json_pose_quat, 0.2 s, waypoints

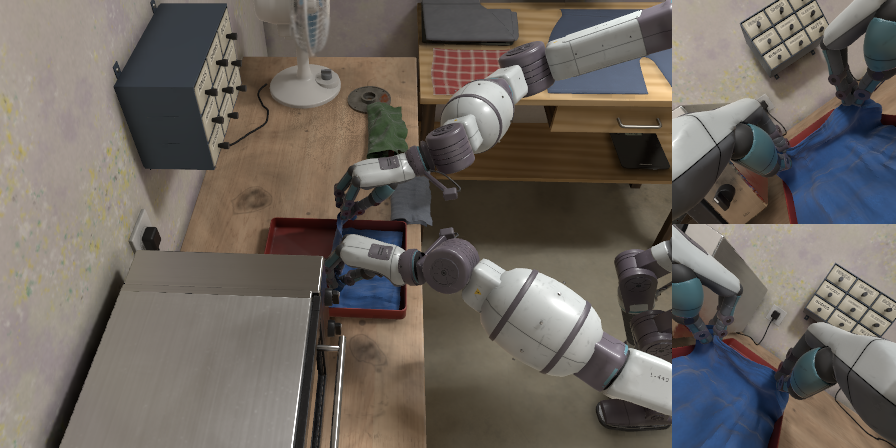R 883 123 928, 52 11 -84, 83 18 54, 0, tips 21 51 153, 30 63 155, 5 59 154. L 889 289 912, 51 -10 -86, -84 18 -52, 0, tips 20 -47 154, 31 -62 155, 6 -60 155. Base. Camera 791 1004 1855, 9 -67 -74, -100 -9 -4
{"right": {"position": [0.883, 0.123, 0.928], "rotation": [0.176, 0.603, 0.747, 0.216], "gripper": 0.000, "thumb": [0.021, 0.051, 0.153], "index": [0.030, 0.063, 0.155], "middle": [0.005, 0.059, 0.154]}, "left": {"position": [0.889, 0.289, 0.912], "rotation": [0.171, -0.608, 0.747, -0.207], "gripper": 0.000, "thumb": [0.020, -0.047, 0.154], "index": [0.031, -0.062, 0.155], "middle": [0.006, -0.060, 0.155]}, "base": [0.000, 0.000, 0.000]}

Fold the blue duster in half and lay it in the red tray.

{"right": {"position": [0.861, 0.125, 0.922], "rotation": [0.193, 0.598, 0.741, 0.235], "thumb": [0.024, 0.073, 0.145], "index": [0.029, 0.049, 0.149], "middle": [0.006, 0.053, 0.150]}, "left": {"position": [0.870, 0.289, 0.910], "rotation": [0.187, -0.603, 0.742, -0.225], "thumb": [0.024, -0.072, 0.145], "index": [0.029, -0.046, 0.148], "middle": [0.007, -0.053, 0.151]}}
